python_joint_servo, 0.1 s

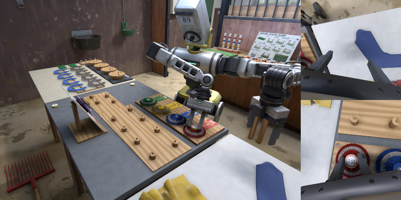R joints 109 -21 -107 81 -96 73 101, 397 181 52, 45 3 -89, 5 -100 -1, 34. L joints 120 75 -109 95 -82 99 -21, 411 429 131, 1 0 -100, 65 76 1, 95. Torso joints 312. Base. Camera 1080 432 537, -72 -53 -45, -59 81 0
right.servo_j([1.899, -0.362, -1.871, 1.413, -1.672, 1.279, 1.768])
right.gripper.move(0.034)
left.servo_j([2.097, 1.306, -1.903, 1.656, -1.427, 1.732, -0.366])
left.gripper.move(0.095)
torso.move(0.312)
base.move(0.000, 0.000, 0.000)

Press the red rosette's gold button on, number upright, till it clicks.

right.servo_j([1.896, -0.362, -1.868, 1.404, -1.656, 1.284, 1.752])
right.gripper.move(0.047)
left.servo_j([2.099, 1.306, -1.902, 1.655, -1.426, 1.735, -0.366])
